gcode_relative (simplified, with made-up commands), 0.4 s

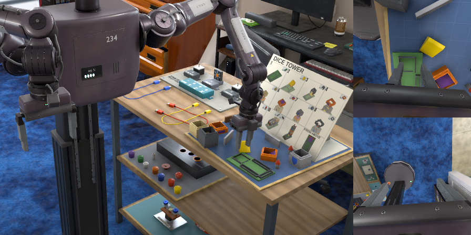R 367 -248 1211, 0 0 -100, 0 -100 0, 110. L 197 525 870, 0 -7 -100, 1 100 -7, 38. Base. Camera 1440 -571 1861, -74 48 -48, 53 85 2

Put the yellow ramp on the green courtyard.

T1 G91 G1 X-0.7 Y0.0 Z0.2
T2 G91 G1 X-27.3 Y26.6 Z6.4 A2.8 B-0.1 C-14.8 S62.0
